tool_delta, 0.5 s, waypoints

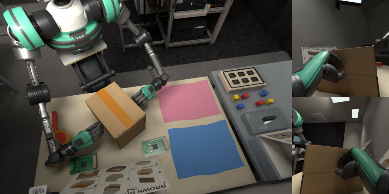R -247 784 298, 43 50 75, 70 -71 7, 18, tips 15 30 125, 21 64 126, 4 63 126, -12 64 122, -28 66 109. L -74 790 454, -80 50 -33, 16 71 69, 17, tips 15 -31 124, 21 -63 126, 4 -63 125, -12 -64 122, -27 -66 109. Base. Camera 1711, 0 86 51, 100 0 0

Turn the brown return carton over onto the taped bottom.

R499503503t500500500i500500500m501500500r500500500l501500500 L500498502500500500501t500500500i500500500m500499500r500500500l500501500 B500500500
